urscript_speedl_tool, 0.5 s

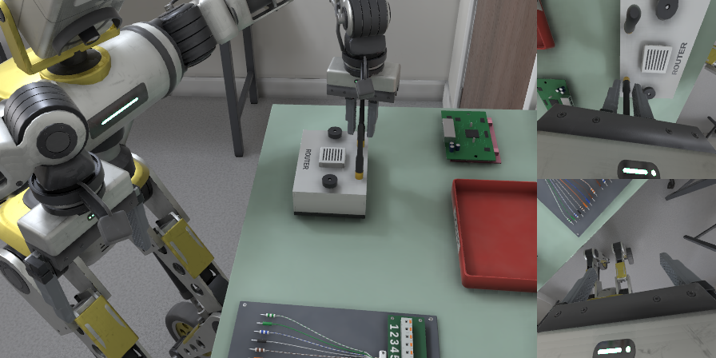R -223 512 440, 0 100 0, -56 0 -83, 110. L 116 626 838, 0 100 0, -95 0 33, 22. Base. Camera 725, -5 66 75, 100 7 0

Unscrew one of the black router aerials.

speedl(in_tool([0.000, 0.000, 0.000, 0.00, 0.00, 0.00]), a=5) # right
rq_move(0) # right
speedl(in_tool([0.000, 0.000, 0.000, 0.00, 0.00, 1.90]), a=5) # left
rq_move(203) # left
set_base([0.000, 0.000, 0.000])
